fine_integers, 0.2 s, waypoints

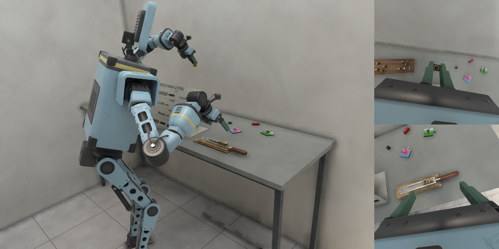R 400 -389 172, 58 16 -80, 27 -96 0, 110. L 538 170 396, 59 16 -79, 27 -96 0, 16. Base. Camera -227 -1561 701, 34 87 -36, 92 -39 -6
40017,-38901,17190,-28718,-3887,-9683,11000,53782,16990,39624,-28655,-3900,-9871,1607,0,0,0

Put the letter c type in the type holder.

39901,-39004,17189,-28703,-3881,-9699,11000,53632,16899,39720,-28634,-3906,-9885,803,-916,-1068,10
